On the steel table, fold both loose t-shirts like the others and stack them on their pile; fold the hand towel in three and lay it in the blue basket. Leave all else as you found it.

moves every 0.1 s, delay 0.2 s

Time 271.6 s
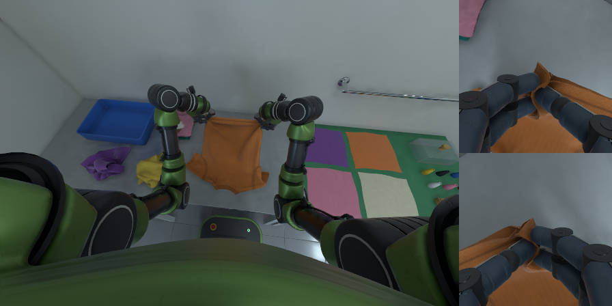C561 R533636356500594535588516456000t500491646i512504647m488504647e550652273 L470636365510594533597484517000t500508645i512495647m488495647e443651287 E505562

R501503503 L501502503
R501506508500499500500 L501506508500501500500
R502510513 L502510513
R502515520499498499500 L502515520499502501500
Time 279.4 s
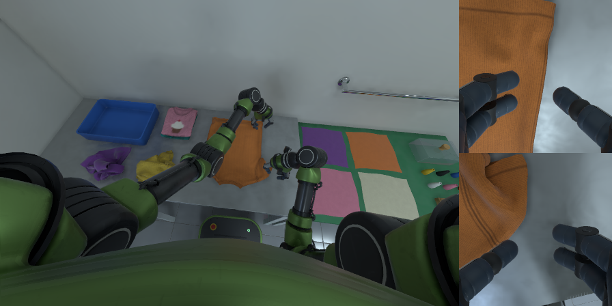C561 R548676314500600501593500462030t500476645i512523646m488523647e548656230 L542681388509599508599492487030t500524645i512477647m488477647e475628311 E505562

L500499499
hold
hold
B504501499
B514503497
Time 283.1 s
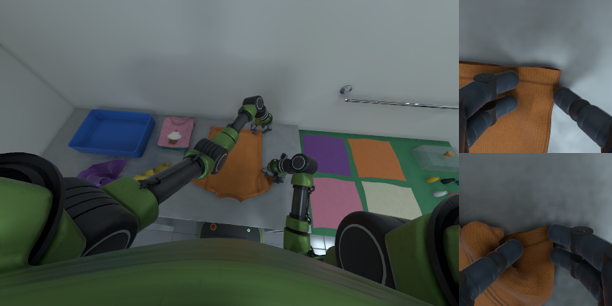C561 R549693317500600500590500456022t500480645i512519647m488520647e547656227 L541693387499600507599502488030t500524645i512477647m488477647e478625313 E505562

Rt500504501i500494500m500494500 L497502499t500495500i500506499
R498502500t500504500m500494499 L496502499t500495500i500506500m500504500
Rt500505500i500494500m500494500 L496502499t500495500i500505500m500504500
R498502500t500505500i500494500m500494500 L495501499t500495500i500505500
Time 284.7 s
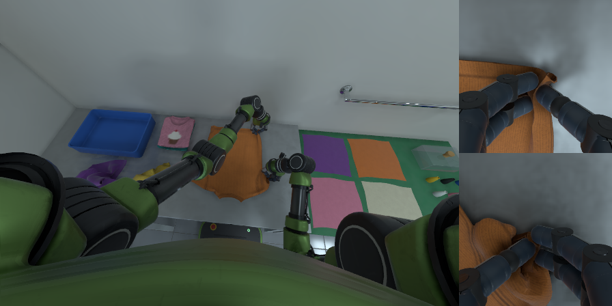C561 R547693318500600500590500456000t500491645i512505647m488505647e547656227 L539693388499600507599502488000t500509647i512495648m488493646e477626313 E505562

Lt500481491i500514493m500512495
hold
Lt500483491
R500502498
R501501497500501500500
R502499494500503500500 L499501499500500499500
R503497491500505500500 L499500499500500498500
R504493489500507500500 L499499499
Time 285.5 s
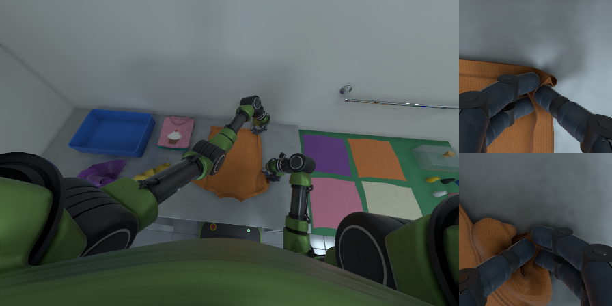C561 R548693317500600500590500456000t500491645i512505647m488505647e547656226 L539693388499600507599502488000t500507646i512495647m488493646e477626313 E505562

R506490489500508500500 L499498499500500497500
R506487490500508500500 L499497499500500497500
R507485491500508500500 L499496499501500497500
R507484493500507499500 L500496500501500497500
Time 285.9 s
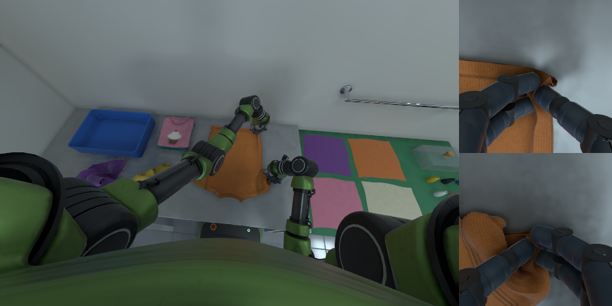C561 R549692314500600500586500449000t500491645i512505647m488505647e546655223 L538693388501600507599500488000t500507646i512495647m488493646e476627312 E505562

R508483495500506499500 L500496500
R507485496500504500500 L500497500500501498500
R505488498499503500500 L499497500500501498500
R503492499
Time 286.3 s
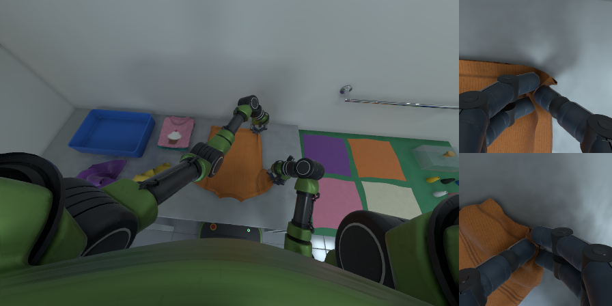C561 R552686312500600501581500442000t500491645i512505647m488505647e545655221 L539692388505600508599496488000t500507646i512495647m488493646e475628312 E505562

hold
hold
hold
R498498499
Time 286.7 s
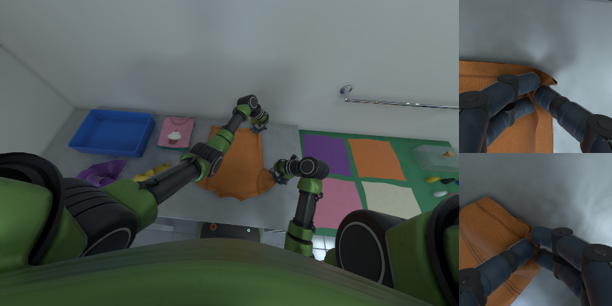C561 R553683311500600500580500440000t500491645i512505647m488505647e545655222 L539691388506600508599495487000t500507646i512495647m488493646e474628311 E505562

R497495499501499500500 L499498499
R494491499501497501500 L499497499
R491487500501496501500 L498495499500500499500
R486482501501494502500 L497494499
R481479501501492503500 L495493500500500498500
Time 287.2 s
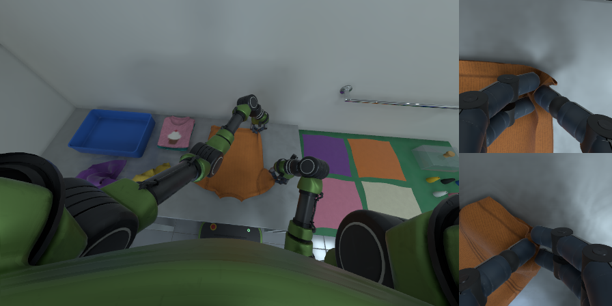C561 R552682311500600500581500441000t500491645i512505647m488505647e545655222 L539691388506600508599495487000t500507646i512495647m488493646e474628311 E505562

R475476502502490503500 L494493500500500498500
R469475502502488503500 L492492500500500497500
R463476503502487504500 L491492500
R459478503502487504500 L490492500500500497500
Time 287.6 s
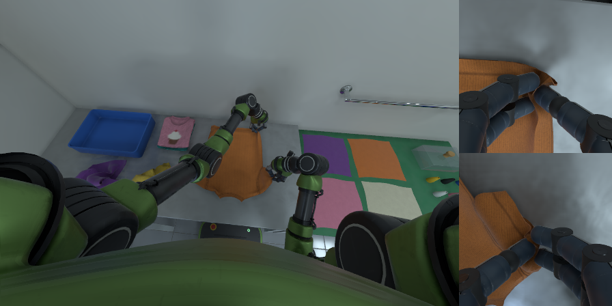C561 R545675312497600502586504450000t500491645i512505647m488505647e547656226 L537689388508599508599493487000t500507646i512495647m488493646e472630311 E505562

R456482504502487504500 L489493500
R454487504502487504500 L488494500499500497500
R453492504502487505500 L487496500
R452496504502487505500 L487497501500500497500
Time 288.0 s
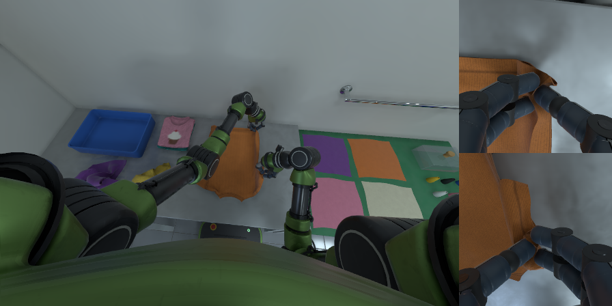C561 R533668314493600503592508462000t500491645i512505647m488505647e549656231 L534687389511599508599490487000t500507646i512495647m488493646e470631310 E505562

R452501504502487505500 L487498500
R452506504502486504500 L487499501500500497500
R454512503502486504500 L488501500
R456516503502487504500 L488502501499501497500
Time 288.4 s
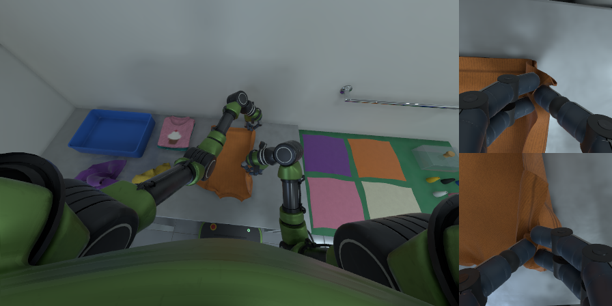C561 R517666316488599504597513477000t500492645i512504647m488505647e551657236 L530686389514599507598487487000t500507646i512495647m488493646e468633309 E505562

R459520503502487505500 L488503500
R463523503503487505500 L489504500500500497500
R467527503503487505500 L490506500500500498500
R472530502502487504500 L491506500500500498500
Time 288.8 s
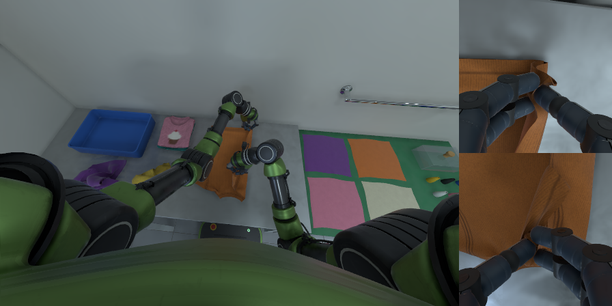C561 R500672318483598504598518495000t500492645i512504647m488505647e550657240 L526687390517598506598484487000t500507646i512495647m488493646e464635309 E505562

R477530501502488504500 L492507500500500498500
R483528501502490504500 L493507500500500498500
R488523500502492503500 L495506500500500498500
R493519500501493502500 L497504499
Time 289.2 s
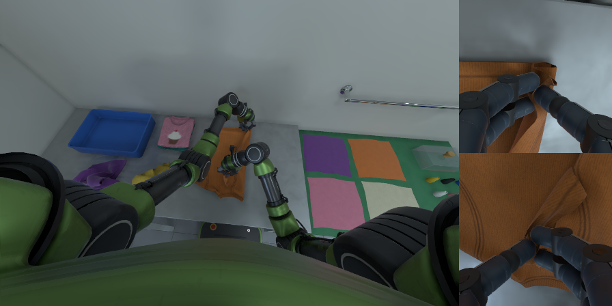C561 R491682319478597504597522511000t500492645i512504647m488505647e550657242 L523689390520598506597481487000t500507646i512495647m488493646e463635309 E505562

R496513500501495502500 L498502499500500499500
R498509500 L499501499
R499505500501498501500
R499502499500499500500
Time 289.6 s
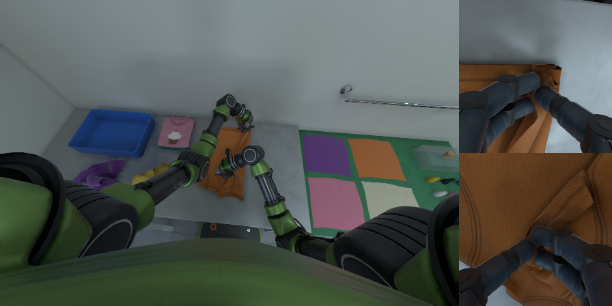C561 R488688320475597503595524518000t500492645i512504647m488505647e549657242 L522691390521598506597480487000t500507646i512495647m488493646e462636308 E505562

hold
hold
hold
hold
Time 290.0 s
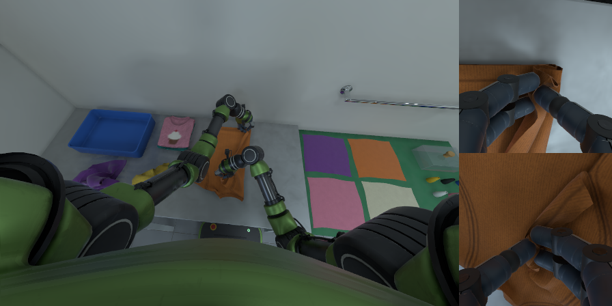C561 R488690320474597503595524519000t500492645i512504647m488505647e549657243 L522691390522597506597479487000t500507646i512495647m488493646e462636308 E505562

R500499499
R502497499500501500500
R504495499500502499500
R507490498499503499500 L501498499
R511485498499505498500 L503496499500500501500
R517479498498507497500 L504495499
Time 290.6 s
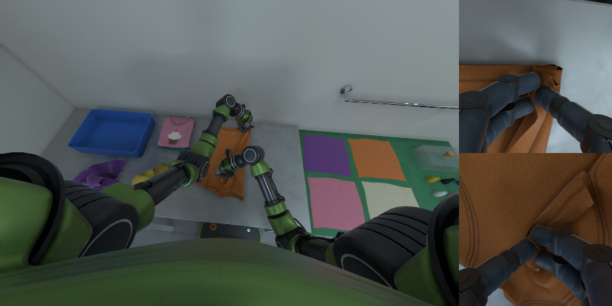C561 R489689320475597503595524518000t500492645i512504647m488505647e550657242 L522691390522597506597479487000t500507646i512495647m488493646e462636308 E505562

R522475497498510496500 L506494499500500502500
R529472496497512496500 L507495498
R534472495497513495500 L509495498501500502500
R539474494496514495500 L510496498501500502500
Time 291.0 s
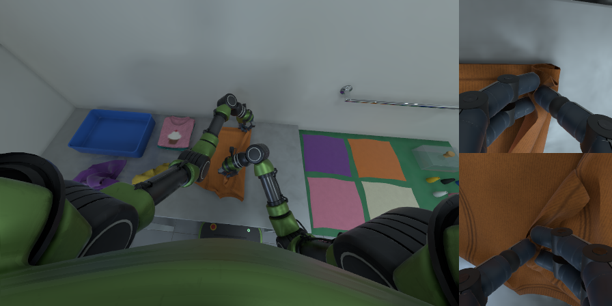C561 R495682319478598503597521509000t500492645i512504647m488505647e550657240 L524689390520598506597481487000t500507646i512495647m488493646e463635309 E505562

R542477494496515494500 L511496498501500503500
R546480494497516494500 L511497498500499503500
R549483493497517494500 L513497498500499503500
R550487493497517494500 L513498498501500503500
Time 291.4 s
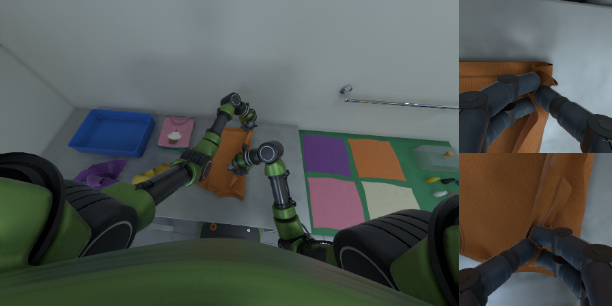C561 R508673317484599502598516491000t500492645i512504647m488505647e551657237 L527688390517598507598484487000t500507646i512495647m488493646e466634309 E505562

R551492493497516494500 L513499497501500504500
R550500493498515494500 L513501497
R549508494499514493500 L513502497500500503500
R546516494499513494500 L512503498500500503500
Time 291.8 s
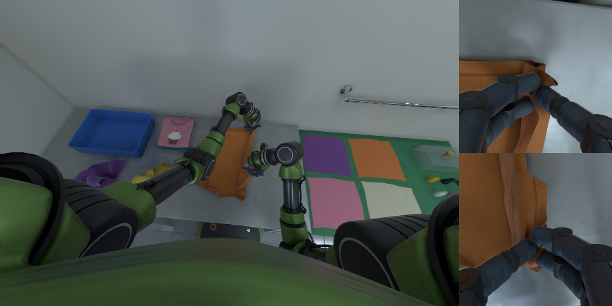C561 R526669315490600501595510472000t500492645i512504647m488505647e550657233 L531688389513599507598488487000t500507646i512495647m488493646e469632310 E505562

R541520495499511494500 L511504498500500503500
R534521496499509495500 L509505498
R527519496499507496500 L507504498501499502500
R519514497500506497500 L505503499
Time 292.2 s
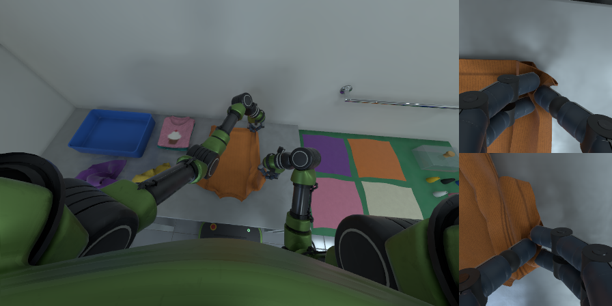C561 R541674313497600500590503457000t500492645i512504647m488505647e548656228 L536690389510599507599491487000t500507646i512495647m488493646e472630311 E505562

R512509498
R504503499
R498498500500499499500 L499499499
R491494500500498500500 L498498499500500499500
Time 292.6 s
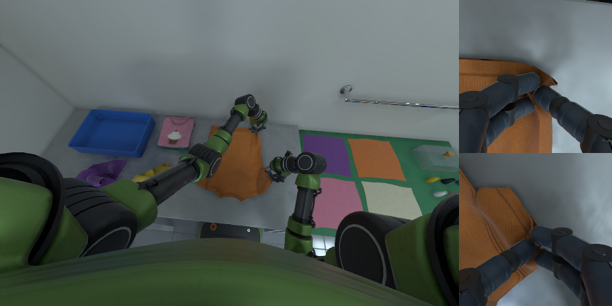C561 R548679312499600500588501452000t500492645i512504647m488505647e546656225 L537691389508599508599493488000t500507646i512495647m488493646e473629311 E505562

R486490500500496501500 L496498499
R479487501500495502500 L494497500500500498500
R474484502501493503500 L493497500500501498500
R468484502501492504500 L492497500500501497500
